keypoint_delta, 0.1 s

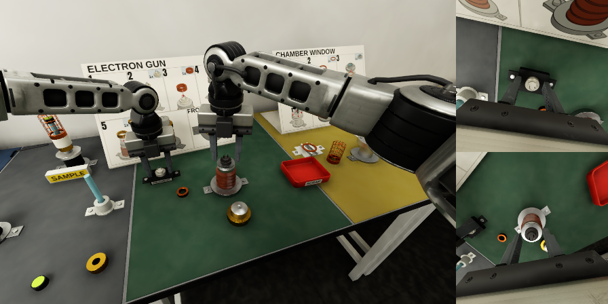R -4 289 374, 0 100 -1, 100 0 -8, 43. L -190 367 409, 0 100 0, 95 0 31, 44. Base. Head 5 37. Camera 395, 0 60 80, 100 0 0

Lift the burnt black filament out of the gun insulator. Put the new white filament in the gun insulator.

R500506500500500500500500500 L500500500 B500500500 E499499
